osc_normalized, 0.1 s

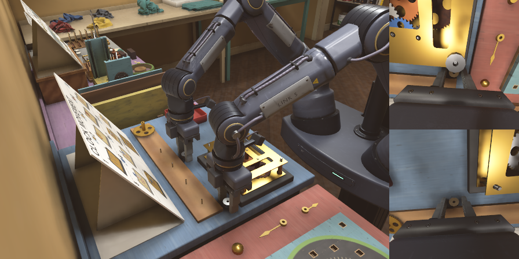R 551 -188 16, 0 0 -100, -1 100 0, 36. L 549 31 15, -1 0 -100, -2 100 0, 36. Base. Camera 835 442 553, -38 -74 -55, -87 48 -5

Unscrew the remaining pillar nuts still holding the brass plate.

[0.000, -0.001, 0.056, 0.000, 0.000, 0.000, 0.34, 0.000, -0.001, 0.056, 0.000, 0.000, 0.000, 0.34, 0.000, 0.000, 0.000]
